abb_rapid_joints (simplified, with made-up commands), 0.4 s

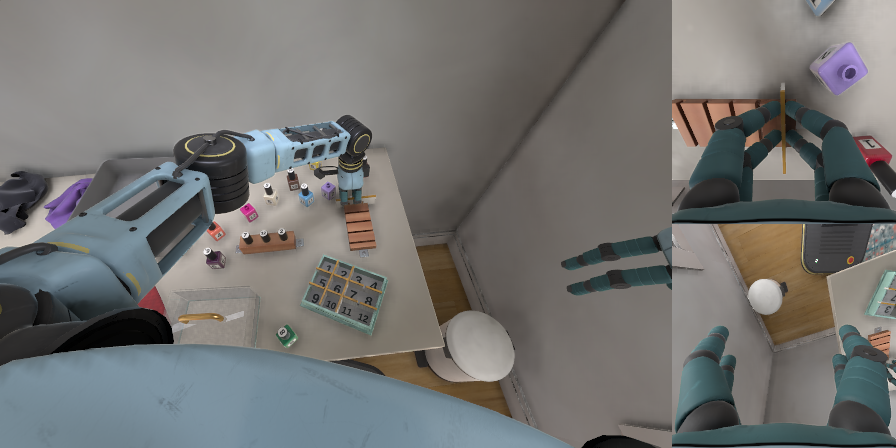R joints 135 95 -118 134 -81 106 131, 321 -365 296, 0 0 -100, 0 100 0, 112, tips 19 -66 131, 19 66 131, -19 66 131, -19 -66 131. L joints 72 8 -95 45 83 -72 -122, 574 69 44, 0 0 -100, 95 33 0, 1, tips 19 8 132, 19 -10 132, -19 -9 132, -19 9 132. Torso joints 777. Base. Camera 120 -13 645, 51 14 -85, 23 -97 -2
T_ROB_R: MoveAbsJ [135.4,94.9,-117.6,134.1,-80.9,105.7,131.1], v10, fine, tool0;
T_ROB_R: g_MoveTo 111.7;
T_ROB_R: Set_thumb [18.6,-65.9,131.1];
T_ROB_R: Set_index [18.6,65.8,131.2];
T_ROB_R: Set_middle [-18.6,65.8,131.2];
T_ROB_R: Set_ring [-18.6,-65.8,131.2];
T_ROB_L: MoveAbsJ [72.1,8.4,-95.2,45.2,83.4,-71.6,-122.5], v10, fine, tool0;
T_ROB_L: g_MoveTo 1.1;
T_ROB_L: Set_thumb [18.8,7.6,131.8];
T_ROB_L: Set_index [18.6,-9.8,131.6];
T_ROB_L: Set_middle [-18.6,-9.1,132.0];
T_ROB_L: Set_ring [-18.6,8.6,131.8];
Set_torso [777.3];
Set_base [0.0,0.0,0.0];

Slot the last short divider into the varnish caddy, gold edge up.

T_ROB_R: MoveAbsJ [135.4,95.0,-117.6,134.2,-80.9,105.8,131.2], v10, fine, tool0;
T_ROB_R: Set_thumb [18.6,-65.8,131.2];
T_ROB_R: Set_index [18.6,65.7,131.2];
T_ROB_R: Set_middle [-18.6,65.7,131.2];
T_ROB_R: Set_ring [-18.6,-65.7,131.2];
T_ROB_L: MoveAbsJ [73.2,9.6,-94.9,47.8,83.4,-72.8,-121.2], v30, fine, tool0;
T_ROB_L: g_MoveTo 0.0;
T_ROB_L: Set_thumb [18.8,-24.4,109.3];
T_ROB_L: Set_index [18.6,31.7,96.2];
T_ROB_L: Set_middle [-18.6,34.7,94.6];
T_ROB_L: Set_ring [-18.6,-32.3,96.8];
Set_base [-0.1,-0.1,0.0];
